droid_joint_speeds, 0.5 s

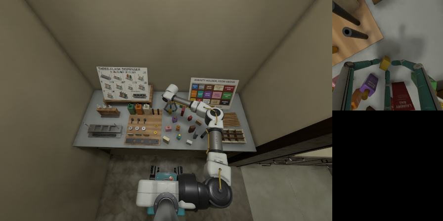R joints 83 15 -98 74 86 -78 117, 662 -25 55, -1 0 -100, 53 -85 -1, 36, tips 0 -33 199, 17 10 199, -18 10 200. Torso joints 410. Base. Camera 56 -3 1098, 50 2 -87, 3 -100 0

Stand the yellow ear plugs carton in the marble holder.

[0.00, 0.00, 0.00, 0.00, 0.00, 0.00, 0.00, 0.91, 0.000, 0.018, 0.000, -0.021, -0.011, 0.000, 0.021, -0.011, 0.000, 0.000, 0.000, 0.000, 0.000]
